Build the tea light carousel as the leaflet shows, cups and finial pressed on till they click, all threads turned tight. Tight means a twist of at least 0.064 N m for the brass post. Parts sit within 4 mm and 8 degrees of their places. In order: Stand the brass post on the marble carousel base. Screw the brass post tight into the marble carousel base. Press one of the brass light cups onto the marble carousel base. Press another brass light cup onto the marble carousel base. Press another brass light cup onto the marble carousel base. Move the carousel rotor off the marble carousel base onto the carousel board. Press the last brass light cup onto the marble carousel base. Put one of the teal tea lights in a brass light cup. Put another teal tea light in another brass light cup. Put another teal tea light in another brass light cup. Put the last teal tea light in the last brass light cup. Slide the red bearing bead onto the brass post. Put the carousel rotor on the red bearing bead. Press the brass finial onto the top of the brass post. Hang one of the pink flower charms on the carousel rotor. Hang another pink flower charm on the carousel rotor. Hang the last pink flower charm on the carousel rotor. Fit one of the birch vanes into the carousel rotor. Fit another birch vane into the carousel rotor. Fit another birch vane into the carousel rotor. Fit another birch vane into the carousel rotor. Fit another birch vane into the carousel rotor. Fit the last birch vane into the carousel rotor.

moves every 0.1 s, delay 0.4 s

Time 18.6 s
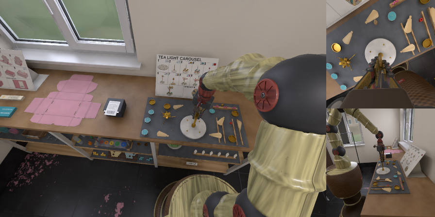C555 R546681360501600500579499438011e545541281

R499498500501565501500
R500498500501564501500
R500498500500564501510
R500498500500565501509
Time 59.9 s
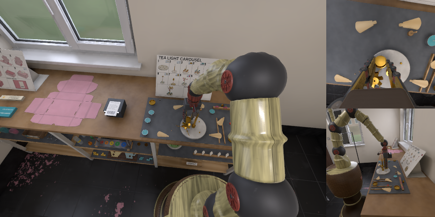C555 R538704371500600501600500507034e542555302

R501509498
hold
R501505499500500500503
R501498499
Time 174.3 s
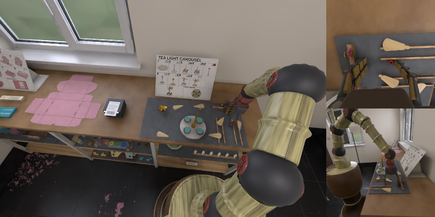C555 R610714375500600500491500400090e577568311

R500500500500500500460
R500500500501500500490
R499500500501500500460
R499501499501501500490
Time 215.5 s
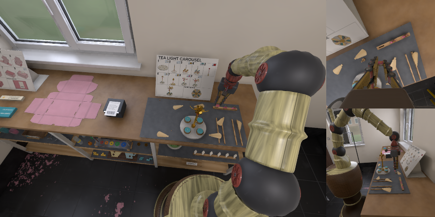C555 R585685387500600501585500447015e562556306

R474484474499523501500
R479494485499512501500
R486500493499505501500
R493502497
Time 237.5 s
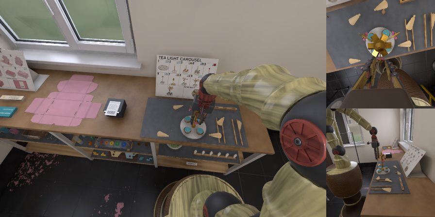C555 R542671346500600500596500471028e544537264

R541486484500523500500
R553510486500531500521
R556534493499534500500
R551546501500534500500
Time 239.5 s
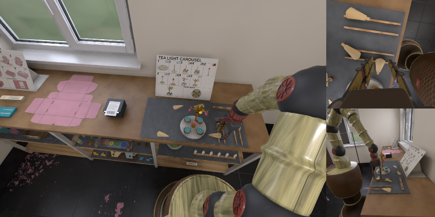C555 R587706344500600500508500400049e563551288

R499499499
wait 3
R494500500500500500489
R487502500
R481503501
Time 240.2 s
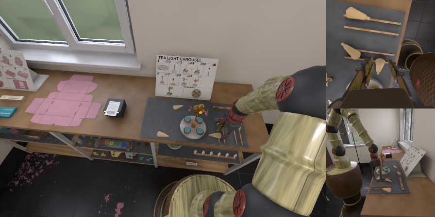C555 R586706344500600500508500400049e563551288

R479503501
R483503501
R489502500
R495500499
hold
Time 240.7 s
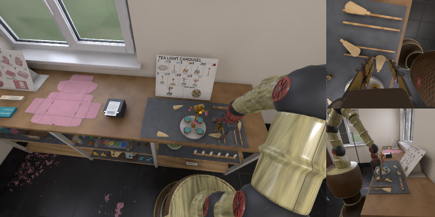C555 R582707344500600500508500400049e561551289

R500498499
hold
hold
hold
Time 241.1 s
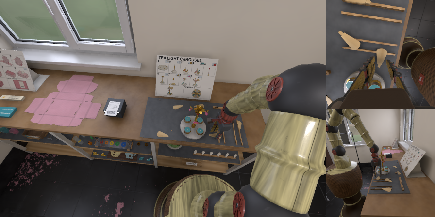C555 R577708345501600500508500400038e559552290

R500504499500501500500
R501509499
R501511499
R501509500
R500507499
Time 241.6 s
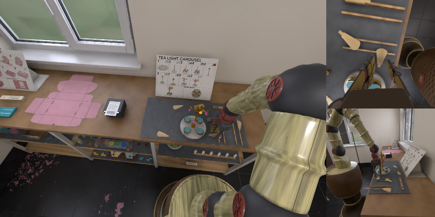C555 R577708345500600500508500400038e559551290

R500505499
hold
R500502499500500500490
R500502499500500500490
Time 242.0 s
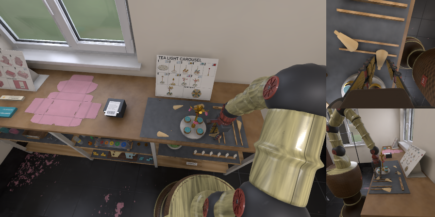C555 R577713345500600500507500400038e560554293

R500502499501500500490
hold
hold
R500502501501500500466
hold
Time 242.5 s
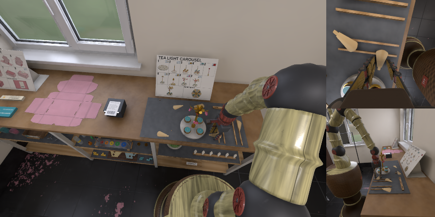C555 R577713345500600500507500400038e560554294

hold
hold
hold
R500498500
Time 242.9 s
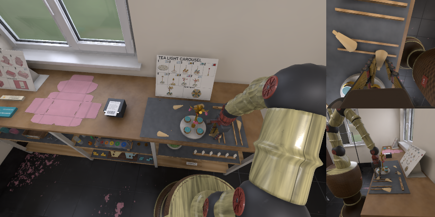C555 R577713345500600500507500400028e560554294

R499491500
R494487496501500504500
R485487489501500510500
R481494486501500512500
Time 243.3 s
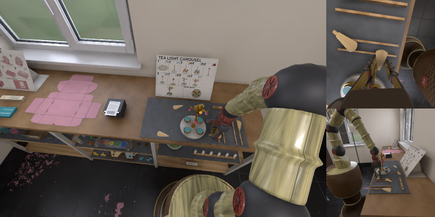C555 R577713345500600500507500400026e561554294

R484501489501500511500
R490506494
R496508497500500503500
R499506499
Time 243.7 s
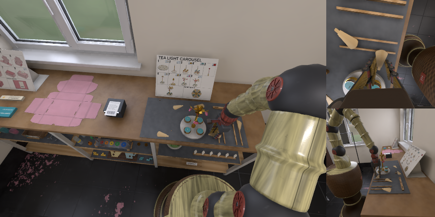C555 R575710343495600501507501400026e560552289

hold
hold
hold
hold
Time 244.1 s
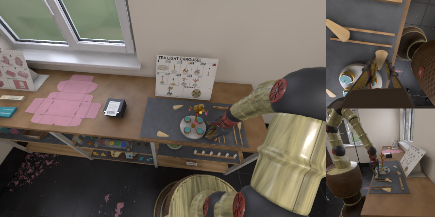C555 R570712341485599501507502400026e561553290

R500500499500500500510
R500500499500500500509
hold
hold
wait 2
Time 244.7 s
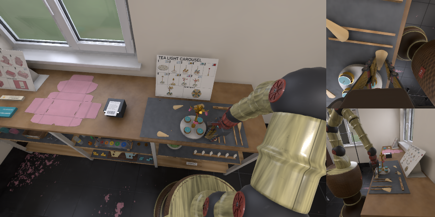C555 R570712341485599502507503400026e562554290

R501496499
R502490499500500499500
R508487498500500495514
R515488497499500490500
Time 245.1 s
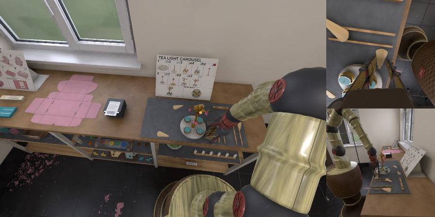C555 R570713341485599502507503400035e562554290

R518493497499500489500
R514496499499500491500
R508497499499500494500
hold
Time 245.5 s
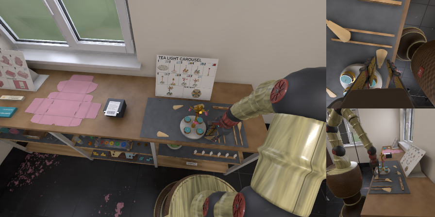C555 R571710340487599502507502400035e561552288

R501498499
hold
hold
R500499499
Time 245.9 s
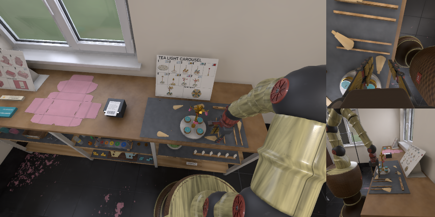C555 R577708340499600500507500400049e559550287

hold
R500499498
hold
R500499498
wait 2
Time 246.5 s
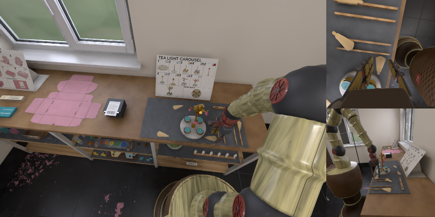C555 R577708340500600500507500400049e559550287

hold
R501504499500499500500
R501509499500498500500
R501511499500498500500
R500509500
R500507499
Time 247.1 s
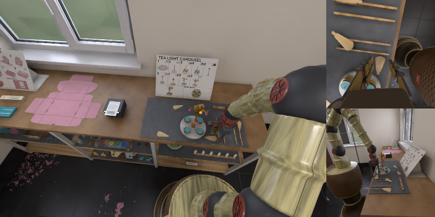C555 R577708340500600500507500400049e559550287

R500504499500500500460
R500502499500500500490
R500502499501500500490
R500503499501500500490
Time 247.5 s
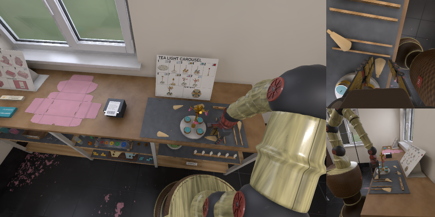C555 R577713340500600500509500400049e560552290

hold
R500503500500500500490
R500503501501500500490
R500503500501500500461
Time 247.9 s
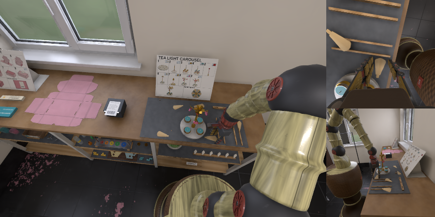C555 R578713340500600500509500400048e561553291

hold
hold
R500501500
R500494499
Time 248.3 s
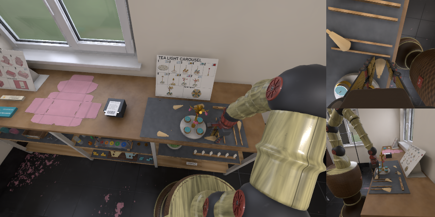C555 R578713340500600500509500400037e561553292

R500483500501499500500
R498465503500494502500
R497450508500488503500
R494442517501476506500
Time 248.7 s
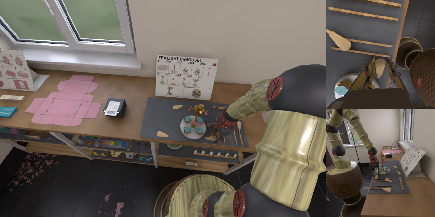C555 R578713340500600500509500400036e561553291

R492440525502466509500
R491440531503460512500
R491440533505459512500
R490441533507459512500
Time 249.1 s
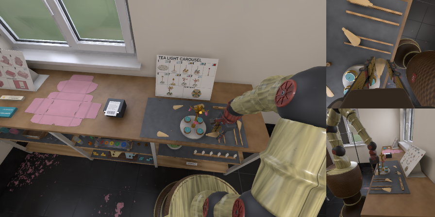C555 R577699342498600501520501402036e558547283

R488442534509458512500
R483450539511457512500
R477460545513456513500
R467477549515457513500
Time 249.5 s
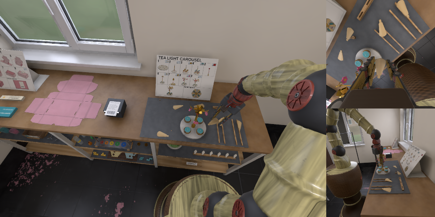C555 R573676355483598501567512427036e557542277

R460489550517459512500
R452497542518463512500
R451498532518466511500
R460501514515473509500
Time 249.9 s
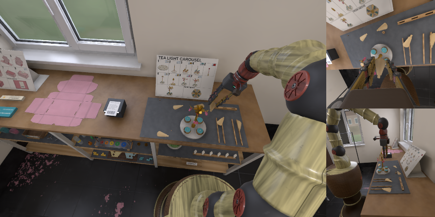C555 R566658371466594500592533479036e558542282

R473503499512481506500
R488504489507490504500
R497503488503495502500
R502501492
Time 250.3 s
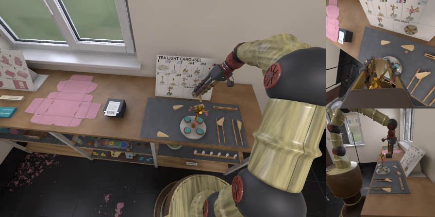C555 R547657386453588500583545534036e558547294

hold
R500499500500500500500
hold
hold
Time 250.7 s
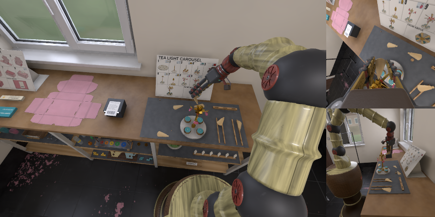C555 R543659384449586501575545548036e557548294

hold
hold
hold
R501499499
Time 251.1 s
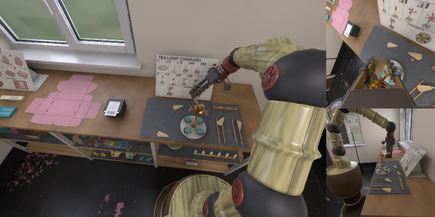C555 R543659383448586500575545548036e557548294

R501498499
hold
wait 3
R500499497499502500500
R501498495498504500500
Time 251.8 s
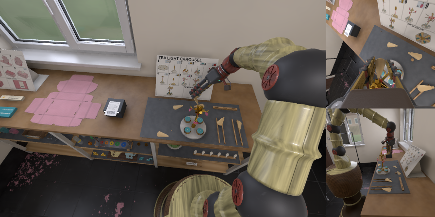C555 R543659383448586500575545548036e557548294

R501498494
R501498494
R501499494
R501499495
R501499496
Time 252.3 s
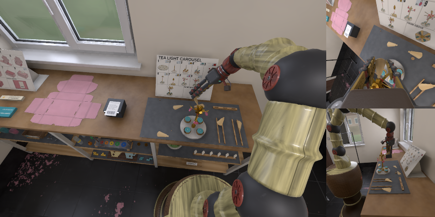C555 R543659383449586501577546545036e557548293

hold
R501499498
R501499498
R501499496
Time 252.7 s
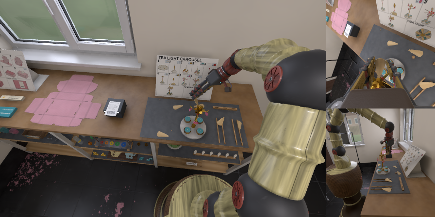C555 R544659381448586501577546544036e557547292

R501499494
R501499493
R502499494
R502499495
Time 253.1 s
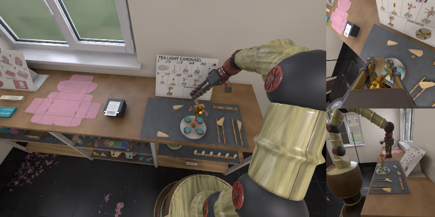C555 R544659380449586501577546544036e557547292

hold
R500498499
hold
hold
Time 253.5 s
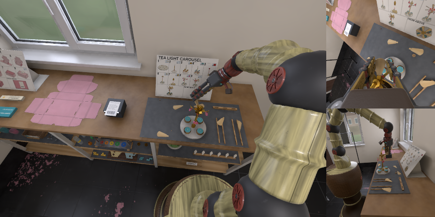C555 R544659379448586501577546544036e557546290

hold
hold
hold
hold
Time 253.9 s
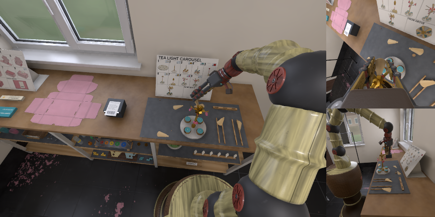C555 R544659378449586501577546544036e557546290

R500499499
R500500499498499499500
R500500498
hold
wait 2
